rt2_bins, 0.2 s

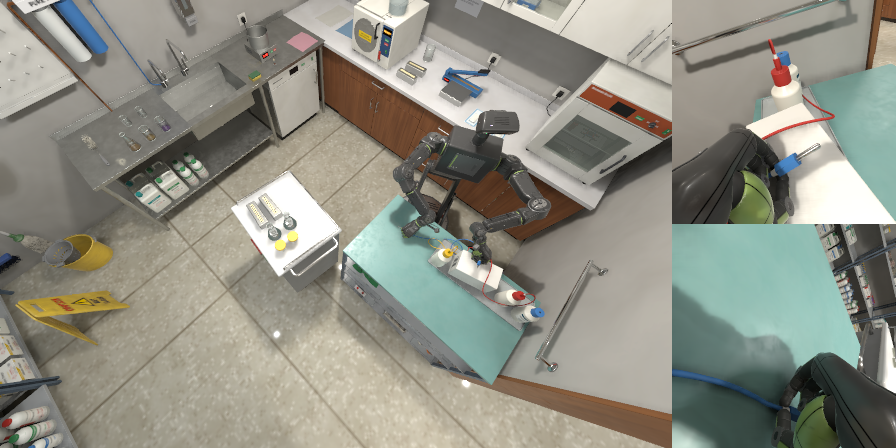R 497 -177 2, -30 -29 -91, 92 -33 -20, 0, tips 16 35 106, 19 52 109, 7 44 64, -10 42 57, -22 41 52. L 595 222 134, 35 -4 -94, -15 -99 -1, 0, tips 16 -41 105, 19 -50 107, 7 -45 63, -10 -43 56, -22 -41 51. Base. Camera 1235 -370 1513, -38 -14 -91, -37 93 1

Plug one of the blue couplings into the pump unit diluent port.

0 128 128 128 128 128 128 255 128 128 128 128 128 128 128 128 128 128 128 128 128 128 128 132 127 128 127 126 128 255 128 128 128 128 128 128 128 128 128 128 128 128 128 128 128 128 128 128
